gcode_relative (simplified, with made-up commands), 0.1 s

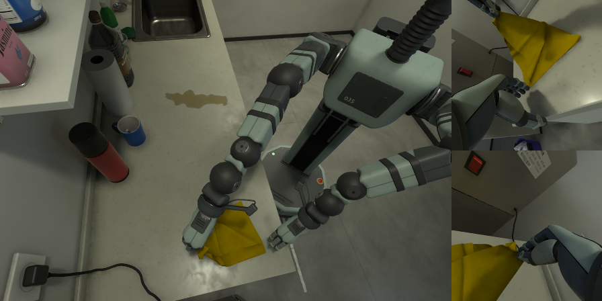R 782 -194 153, 21 1 -98, 98 2 21, 0, tips 11 33 105, 15 43 106, 3 41 106, -10 38 102. L 607 -11 34, 4 3 -100, -92 38 -3, 62, tips 13 -2 105, 18 -76 106, 4 -77 105, -10 -78 102. Camera 822 -136 755, -44 -22 -87, -55 83 7

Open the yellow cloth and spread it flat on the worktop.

T1 G91 G1 X0.0 Y0.0 Z0.0 A0.0 B0.0 C0.0 S0.2
T2 G91 G1 X3.9 Y-3.2 Z0.4 A0.0 B0.1 C3.2 S52.6
T2 M100 (thumb) 0.0 2.4 0.1
T2 M100 (index) -0.1 3.5 -0.1
T2 M100 (middle) 0.0 -2.5 0.0
T2 M100 (ring) 0.0 -1.8 0.0
